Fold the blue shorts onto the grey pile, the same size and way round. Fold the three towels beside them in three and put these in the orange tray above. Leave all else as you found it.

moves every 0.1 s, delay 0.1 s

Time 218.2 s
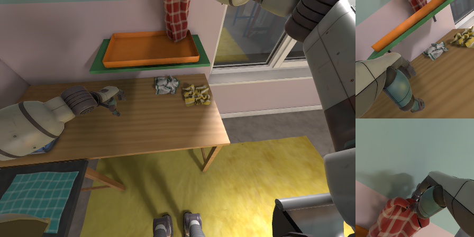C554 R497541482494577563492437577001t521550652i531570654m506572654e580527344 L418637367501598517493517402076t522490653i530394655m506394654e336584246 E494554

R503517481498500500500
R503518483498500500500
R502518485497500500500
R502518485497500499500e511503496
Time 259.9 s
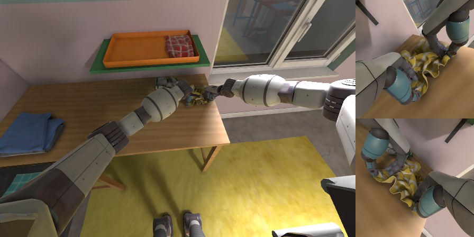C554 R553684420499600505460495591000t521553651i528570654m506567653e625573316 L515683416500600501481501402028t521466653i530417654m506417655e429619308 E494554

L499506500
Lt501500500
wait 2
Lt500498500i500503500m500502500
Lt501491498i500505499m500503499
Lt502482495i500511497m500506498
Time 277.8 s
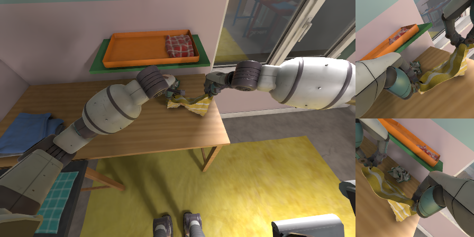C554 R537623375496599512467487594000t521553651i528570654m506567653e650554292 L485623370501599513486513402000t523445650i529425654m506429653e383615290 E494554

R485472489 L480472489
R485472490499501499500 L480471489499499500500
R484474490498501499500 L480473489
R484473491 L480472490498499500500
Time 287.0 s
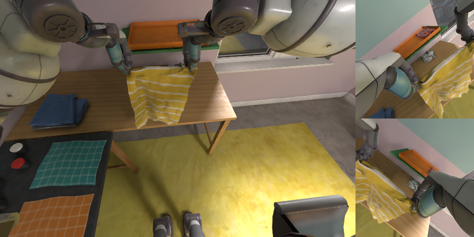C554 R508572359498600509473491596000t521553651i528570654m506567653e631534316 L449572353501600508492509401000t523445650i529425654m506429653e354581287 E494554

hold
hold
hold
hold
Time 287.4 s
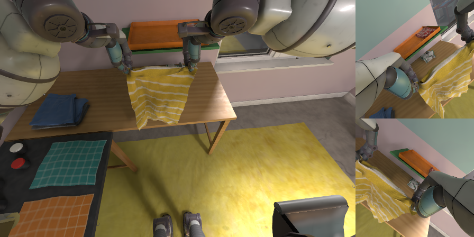C554 R508572359498600509473491596000t521553651i528570654m506567653e631534316 L449572353501600508492509401000t523445650i529425654m506429653e354581287 E494554

hold
hold
hold
hold
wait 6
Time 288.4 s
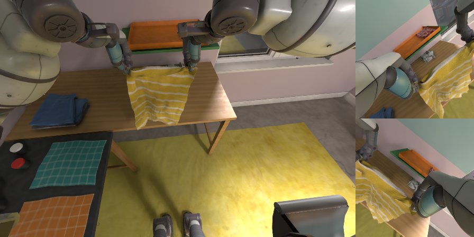C554 R508572359498600509473491596000t521553651i528570654m506567653e631534316 L449572353501600508492509401000t523445650i529425654m506429653e354581287 E494554

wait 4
R499500496498500499500 L500504496498500500500e497497498
R498501492496500499500 L501509492496500500500e494493496
R497502488495500498500 L501514488495499501500e491489494
R497503486493499498500 L501517485493499501500e493493495
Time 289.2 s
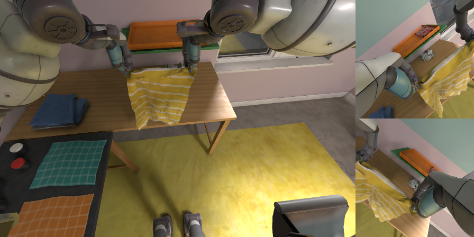C554 R508573357498600506473494596000t521553651i528570654m506567653e630534317 L449574352501600506492506401000t523445650i529425654m506429653e353579286 E494554

R497504487491499498500 L500522486491499501500e496500495
R498507491491500498500 L501527489491499500500m500507497e495499494
R499512495494500498500 L501530494494499500500e491496491
R499518498 L500531497e491500488
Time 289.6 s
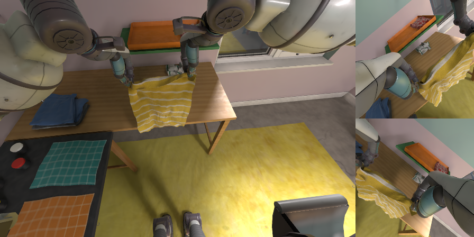C554 R507575352501600496472504596000t521553651i528570654m506567653e628533319 L449583346500600495493495400000t523446650i529425654m506430653e351578284 E494554

R500526499 L499532499e494509486
R500530499 L500532499e496513486
R501535499 L500534499
R500538499 L500535499
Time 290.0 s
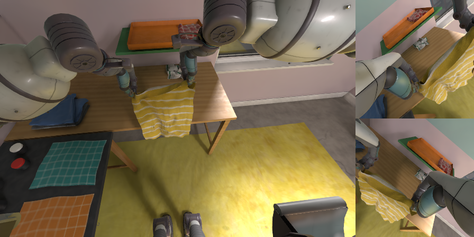C554 R507582351502600493472507596000t521553651i528570654m506567653e628537319 L449594345499600493494493400000t523446650i529425654m506430653e349580279 E494554

R500539500 L500534500
R500538500e502518498 L500534501
R500537500e502517497 L500534500
R500534500501500501500e501516497 L500533500501500500500e501518485
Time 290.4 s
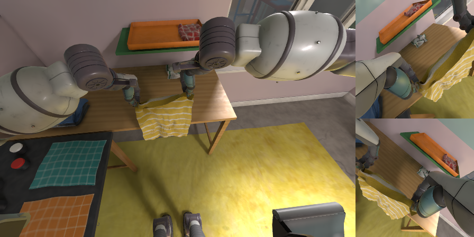C554 R507599351502600493472507596000t521553651i528570654m506567653e629545318 L449609345500600493494493400000t523446650i529425654m506430653e348585273 E494554

R500534501e501518497 L500533500502500500500e501520484
R500536502502500501500e501519498 L500536501502500500500
R500534504 L499534502502500500500
R499534505502500501500 L499534503502500500500
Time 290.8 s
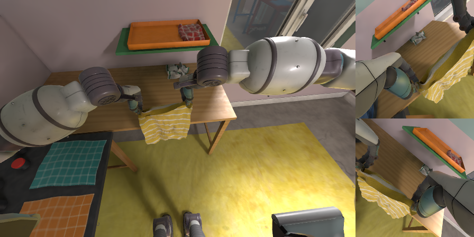C554 R507613352501600494472506596000t521553651i528570654m506567653e629552318 L449623345499600494494494400000t523446650i529425654m506430653e348592268 E494554

R499534506502500501500 L499534503502500500500
R499534507 L500534503502500500500
R500533507502500500500e498515498 L500532504502500500500
R499532508e497514499 L499530505502500500500
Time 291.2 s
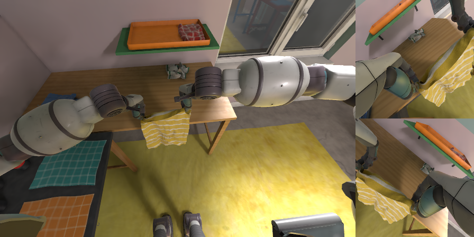C554 R506627354501600497472503596000t521553651i528570654m506567653e629560317 L449636346499600496494496400000t523446650i529425654m506430653e349598263 E494554

R499530508502500501500e497514499 L499528505502500499500
R499531508502500501500e497516499 L499527505502500499500
R499529510e497515499 L499525506502500500500
R498527512502500501500e495513500 L499521509503500500500
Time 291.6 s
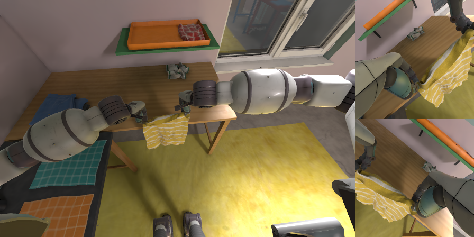C554 R506639357500600499472501596000t521553651i528570654m506567653e627566316 L449648348500600498494498400000t523446650i529425654m506430653e350602260 E494554

R498528515 L499522511
R498529518502501501500 L498522513i500520493
R498528522 L497520517502500500500
R498527524502500500500 L497520519t501480491
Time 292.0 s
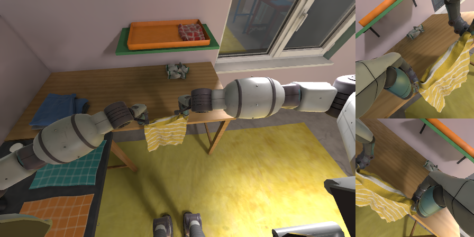C554 R505651363500600501472499596000t521553651i528570654m506567653e625571317 L448657353500600501493501400000t524446650i530426654m506430653e351605259 E494554

R497526525e489509505 L497519520e506505505
R497525527502500501500e488508506 L497517522502500500500m500507497e506503507
R496522528 L496515524
R497521529 L497515524t501479491
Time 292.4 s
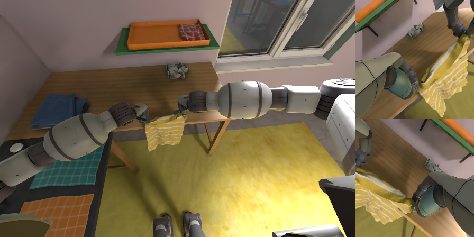C554 R505660372500600502472498596000t521553651i528570654m506567653e620576319 L447663360500600502493502400000t524446650i531426655m506431653e354607261 E494554

R496515530502500501500 L497511526502500499500
R497512530 L497508526m501506498
R497509528502500500500e488503507 L497507525502500500500i498520492
R497506528502500500500e488501508 L497505525502500500500
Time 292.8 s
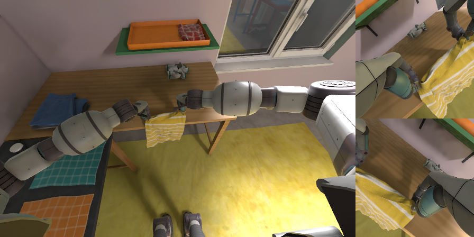C554 R503668385499600504472496596000t521553651i528570654m506567653e615579321 L446669371500600504493504400000t524446650i531426655m505432653e357609265 E494554

R496504529503500501500e488500508 L496504526502500500500i499521492
R497505529 L496503526502500500500t501479491
R496503530502500501500 L497502528503500500500
R497503531502500501500 L496503529t501478490m501506497
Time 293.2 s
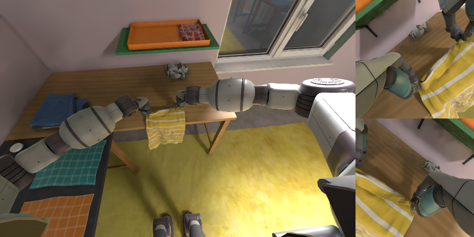C554 R501671396498600506472494596000t521553651i528570654m506567653e610579324 L445671382500600506493506400000t524446651i530426655m506432653e361610270 E494554

R496503531503500501500e485502508 L497503530502500500500e510500515
R496503532e485500509 L496502532503500500500e510498516
R496501534503500500500e483500509 L496501533
R496503533e482501509 L496502533502500499500
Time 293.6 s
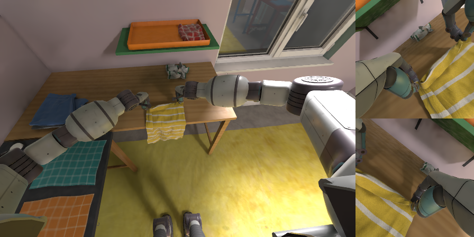C554 R500672407497600508472491596000t521553651i528570654m506567653e605580328 L443672392500600509493509401000t524446651i530426655m506432653e365610276 E494554

R496502534502501501500e482501509 L496501534502500500500
R496501535502501501500e481501509 L496501534503500500500
R496501532502500501500e482501508 L496501533
R497500529503500500500e484500507 L496500529502500500500
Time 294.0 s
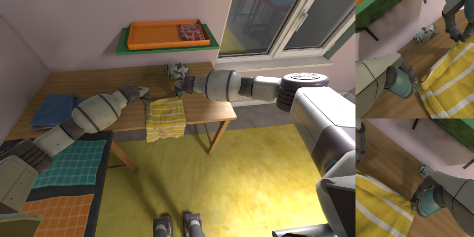C554 R498673423497599511473489596000t521553651i528570654m506567653e597580332 L442673407501599511493511401000t524446651i530426655m506432653e370610283 E494554

R497499522 L497499523502500500500
R498500516 L498500516
R499500509 L499500509
R500499504501500501500
